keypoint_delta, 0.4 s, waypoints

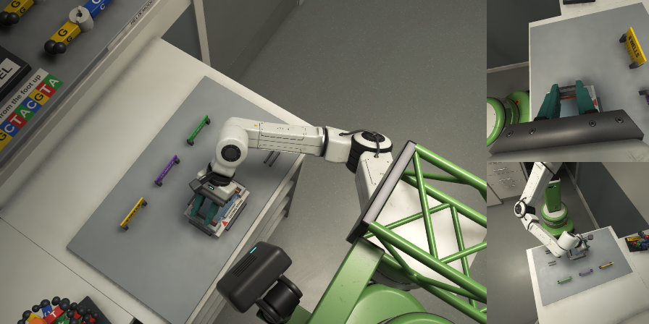R -116 1219 348, -36 76 -54, -83 0 55, 31. Base. Camera 1303, -1 93 38, 100 1 0

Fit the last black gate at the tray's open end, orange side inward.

R500505500495499503506500497 B500500500
